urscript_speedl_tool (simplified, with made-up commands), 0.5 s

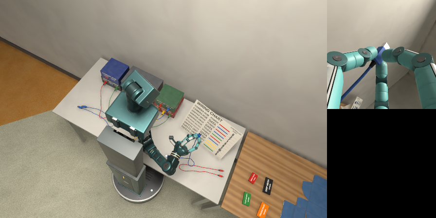R 282 1160 436, 70 -55 45, 11 -54 -84, 11, tips 0 -16 152, 8 5 149, -14 8 152. Base. Camera 2449, 7 88 47, 100 -8 0

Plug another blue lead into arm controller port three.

speedl(in_tool([0.127, 0.055, 0.071, 0.23, 0.26, 0.34]), a=5)
rq_move(255)
set_thumb([0.000, 0.006, -0.002])
set_index([-0.009, -0.005, -0.005])
set_middle([0.006, -0.004, -0.002])
set_base([0.000, 0.000, 0.000])
